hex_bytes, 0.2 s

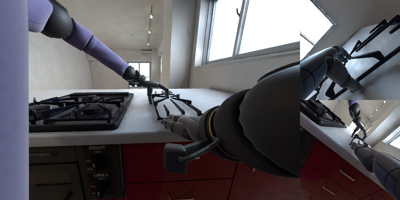R 71 168 198, -6 96 28, -4 -28 96, 25, tips 51 88 63, 26 129 85, 7 129 85. L 48 123 506, 36 93 2, -93 36 -5, 74, tips 17 7 105, 26 -83 107, 7 -83 107. Camera 153, 0 25 97, 100 0 0

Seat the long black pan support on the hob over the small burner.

7F17E385D800800800B128008008008008008008008008008007FF80180080080052C8007F47FF8007D9800800826800
